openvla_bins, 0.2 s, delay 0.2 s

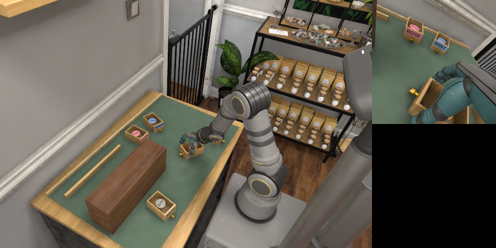R 1 110 1202, -29 78 55, -50 -61 61, 70, tips 13 -2 105, 17 81 105, 3 81 106. Base. Camera 939, 7 -73 -68

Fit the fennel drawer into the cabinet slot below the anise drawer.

127 129 128 128 128 128 223 128 128 128 128 128 128 128 128 128 128 128 128
